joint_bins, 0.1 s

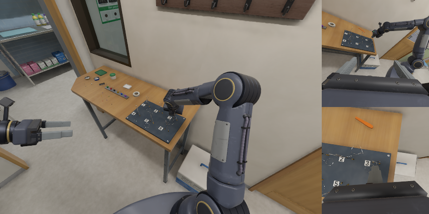R joints -2 38 2 95 -58 42 78, 574 -252 949, 34 -24 -91, -57 -82 1, 0. L joints 26 5 0 100 43 85 96, 405 230 1181, 20 -87 -45, -80 -41 44, 110. Torso joints 540. Camera 52 -21 1558, 69 -19 -70, -26 -97 0

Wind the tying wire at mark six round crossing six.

122 136 130 119 126 132 127 0 128 128 128 128 128 128 128 255 128
